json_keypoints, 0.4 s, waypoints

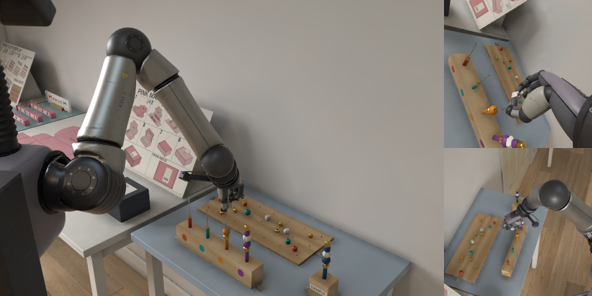R 339 -373 156, 0 0 -100, 98 -20 0, 7, tips 14 24 91, 15 51 92, 5 37 60, -8 34 53. Base. Camera -625 -527 764, 90 16 -41, 17 -99 -1
{"arm": {"points": [338.8, -372.7, 276.4, 326.1, -370.4, 156.3, 352.6, -375.8, 156.4], "thumb": [14.3, 23.9, 90.9], "index": [14.9, 50.6, 92.3], "middle": [5.5, 36.5, 59.8], "ring": [-8.2, 33.8, 53.3]}, "base": [0.0, 0.0, 0.000]}

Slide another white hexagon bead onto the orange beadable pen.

{"arm": {"points": [315.8, -372.5, 282.0, 303.7, -369.3, 162.0, 328.9, -374.8, 162.1], "thumb": [15.1, 25.9, 90.6], "index": [15.0, 48.5, 91.5], "middle": [5.4, 36.5, 60.1], "ring": [-8.2, 33.8, 53.2]}, "base": [-0.2, 0.1, 0.000]}
